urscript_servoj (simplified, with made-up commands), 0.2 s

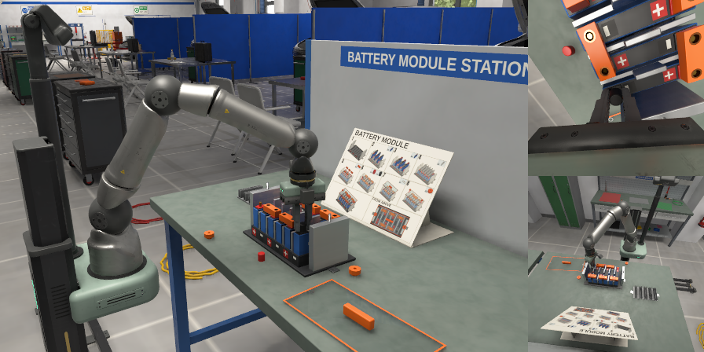R joints 48 25 12 92 -5 64 -109, 453 -332 119, 0 0 -100, 96 -27 0, 19. Torso joints 446. Base. Camera -237 -1271 634, 50 81 -31, 85 -53 -2
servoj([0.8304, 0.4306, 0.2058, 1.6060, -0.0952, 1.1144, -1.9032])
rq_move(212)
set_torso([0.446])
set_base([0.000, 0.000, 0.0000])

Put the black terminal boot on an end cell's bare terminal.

servoj([0.8303, 0.4322, 0.2055, 1.6108, -0.0957, 1.1077, -1.9028])
rq_move(173)
